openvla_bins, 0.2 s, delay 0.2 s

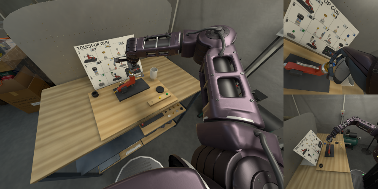R -66 -142 576, 0 64 77, -23 -75 63, 4, tips 10 27 90, 17 50 92, 6 37 54, -8 33 49, -18 34 44. Base. Camera 1380, 0 -64 -77

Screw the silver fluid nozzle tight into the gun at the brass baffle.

128 128 128 128 128 128 0 130 129 127 128 128 128 128 128 128 128 128 128 128 128 128 128 128 128
